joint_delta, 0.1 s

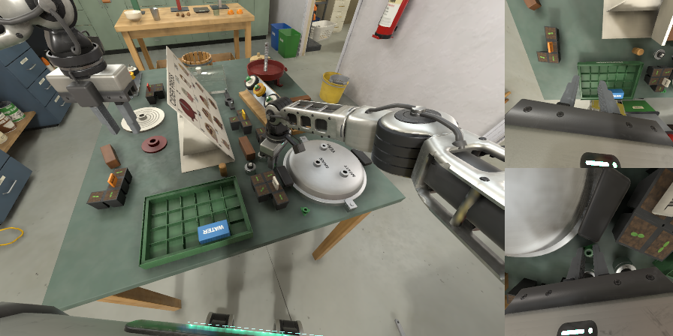R joints 77 1 -103 44 -90 71 -15, 548 -32 25, 0 0 -100, -86 51 0, 16. L joints 100 65 -89 105 -83 98 -132, 420 310 258, 0 0 -100, 12 -99 0, 35. Torso joints 465. Base. Camera 117 7 513, 64 5 -77, 8 -100 0

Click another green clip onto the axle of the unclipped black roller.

R549528513563512539527484 L480457500533496478565500 B500500500
